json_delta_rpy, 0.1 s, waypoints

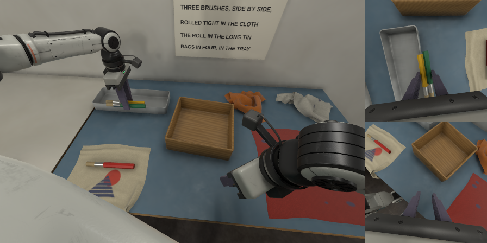R 353 -9 121, 21 27 -94, 78 -62 0, 39. L 511 460 66, 0 0 -100, -93 -36 -1, 34. Base. Head 25 48. Camera 141 34 525, 61 28 -74, 42 -91 0

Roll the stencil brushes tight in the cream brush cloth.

{"right": {"position": {"x": 0.4, "y": -1.0, "z": 0.0}, "rotation": {"roll": 0.1, "pitch": -0.2, "yaw": 0.1}}, "left": {"position": {"x": -35.4, "y": -14.1, "z": 0.9}, "rotation": {"roll": -0.2, "pitch": 0.4, "yaw": 0.0}, "grip": 0.25}, "head": {"pan": 0.1, "tilt": 0.0}}
